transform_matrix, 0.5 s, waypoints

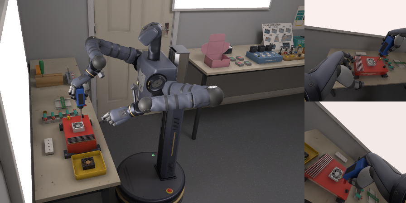R 499 135 255, 7 -1 -100, 99 16 7, 35, tips 17 17 124, 19 67 126, 3 67 126, -12 53 120, -28 60 109. L 361 318 237, 18 -70 -69, -97 -26 0, 50, tips 15 -2 124, 15 -91 125, 6 -43 74, -10 -40 66, -21 -39 60. Camera 574 1500 1041, -29 -81 -51, -95 30 7
right matrix: -0.155 0.985 0.068 0.499 0.988 0.156 -0.006 0.135 -0.016 0.066 -0.998 0.255; gripper: 0.035; thumb: 0.017 0.017 0.124; index: 0.019 0.067 0.126; middle: 0.003 0.067 0.126; ring: -0.012 0.053 0.120; little: -0.028 0.060 0.109
left matrix: 0.181 -0.966 0.185 0.361 -0.671 -0.258 -0.695 0.318 0.719 0.002 -0.695 0.237; gripper: 0.050; thumb: 0.015 -0.002 0.124; index: 0.015 -0.091 0.125; middle: 0.006 -0.043 0.074; ring: -0.010 -0.040 0.066; little: -0.021 -0.039 0.060

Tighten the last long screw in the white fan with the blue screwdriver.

right matrix: -0.156 0.986 0.066 0.497 0.988 0.156 -0.007 0.135 -0.017 0.065 -0.998 0.246; gripper: 0.021; thumb: 0.018 0.058 0.110; index: 0.020 0.041 0.116; middle: 0.005 0.052 0.121; ring: -0.012 0.056 0.121
left matrix: 0.180 -0.966 0.185 0.360 -0.667 -0.258 -0.699 0.318 0.723 0.002 -0.691 0.237; index: 0.015 -0.092 0.126
